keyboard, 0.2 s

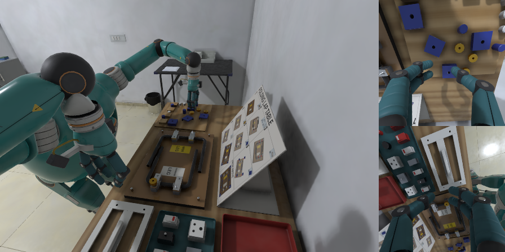R -190 325 288, 0 100 0, -90 0 43, 26, tips 0 -22 145, 12 21 147, -12 20 147. L 10 462 910, 0 100 0, 34 0 94, 35, tips 0 27 146, 12 -25 147, -12 -25 146. Base. Camera 563, -2 55 83, 100 4 0

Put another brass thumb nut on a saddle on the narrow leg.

R> x1 L> d14 f2 w44 q5 x1
